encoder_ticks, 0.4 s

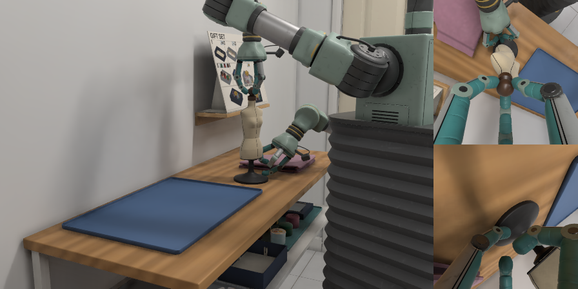R joints 43 16 -59 108 -157 86 155, 466 93 863, 23 61 -76, 26 72 65, 10, tips 0 0 146, 16 10 108, -17 10 108. L joints 121 30 -105 97 -98 108 -157, 483 143 1138, 0 0 -100, -100 10 0, 21, tips 0 18 146, 18 -10 147, -14 -9 147. Torso joints 380. Base. Camera -539 1095 1228, 77 -61 -19, -62 -78 -1
2540,2227,1382,3273,258,3029,3812,10,0,0,146,16,10,108,-17,10,108,3427,2394,854,3152,933,3275,258,21,0,18,146,18,-10,147,-14,-9,147,380,0,0,2048

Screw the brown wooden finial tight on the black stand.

2538,2227,1379,3269,257,3030,3812,16,0,-10,151,16,9,108,-17,10,109,3427,2393,855,3149,933,3277,271,21,0,20,146,18,-10,148,-15,-10,147,380,0,0,2048
